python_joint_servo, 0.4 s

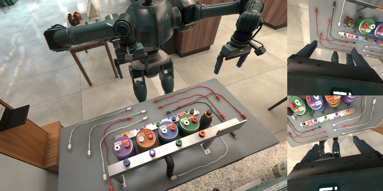R joints 121 51 -96 116 -64 98 -114, 367 -196 443, 0 0 -100, 0 -100 0, 110. L joints 108 47 -94 97 103 -98 50, 470 229 398, 0 0 -100, 0 -100 0, 110. Torso joints 476. Base. Camera 870 -259 868, -63 11 -76, 29 95 -10
right.servo_j([2.119, 0.895, -1.668, 2.027, -1.116, 1.717, -1.993])
right.gripper.move(0.110)
left.servo_j([1.887, 0.827, -1.639, 1.690, 1.804, -1.709, 0.872])
left.gripper.move(0.110)
torso.move(0.476)
base.move(0.000, 0.000, 0.000)

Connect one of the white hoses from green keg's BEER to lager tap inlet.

left.servo_j([1.869, 0.826, -1.635, 1.689, 1.803, -1.712, 0.781])
